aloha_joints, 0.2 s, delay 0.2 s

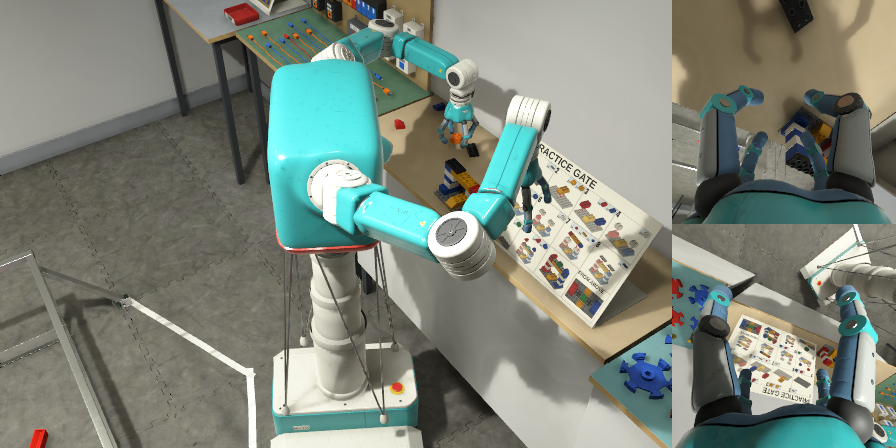R joints 86 75 -50 111 -68 110 143, 383 -293 408, -1 0 -100, -15 99 0, 126, tips 0 -73 123, 72 0 123, 0 72 123, -72 0 123. L joints 41 70 -47 115 -104 87 65, 391 345 123, 0 -1 -100, 97 25 0, 62, tips 0 37 123, 37 0 123, 0 -38 123, -38 0 123. Torso joints 503. Base. Camera 25 -1388 1375, -1 74 -67, 100 -4 -5
[0.707, 1.218, -0.823, 2.011, -1.822, 1.527, 1.129, 0.49, 0.000, 0.037, 0.123, 0.037, 0.000, 0.123, 0.000, -0.038, 0.123, -0.038, 0.000, 0.123, 1.502, 1.303, -0.878, 1.940, -1.183, 1.911, 2.488, 1.00, 0.000, -0.073, 0.123, 0.072, 0.000, 0.123, 0.000, 0.072, 0.123, -0.072, 0.000, 0.123, 0.503, 0.000, 0.000, 0.000]

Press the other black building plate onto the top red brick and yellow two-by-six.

[0.591, 1.294, -0.762, 1.788, -1.794, 1.415, 1.312, 0.49, 0.000, 0.037, 0.123, 0.037, 0.000, 0.123, 0.000, -0.038, 0.123, -0.038, 0.000, 0.122, 1.502, 1.303, -0.878, 1.940, -1.183, 1.911, 2.488, 1.00, 0.000, -0.073, 0.123, 0.072, 0.000, 0.123, 0.000, 0.072, 0.123, -0.072, 0.000, 0.123, 0.503, 0.000, 0.000, 0.000]
